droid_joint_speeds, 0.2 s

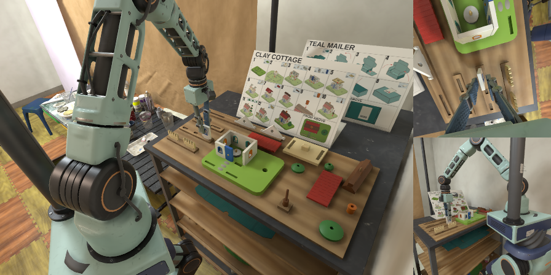R joints -40 35 6 100 -4 45 116, 395 350 78, 0 0 -100, -93 -36 0, 24. Torso joints 309. Base. Camera 113 -353 598, 30 74 -61, 89 -45 -11

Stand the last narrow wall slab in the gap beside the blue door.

[0.00, -0.01, 0.00, 0.02, 0.00, -0.01, 0.00, 0.82, 0.000, 0.000, 0.000, 0.00]
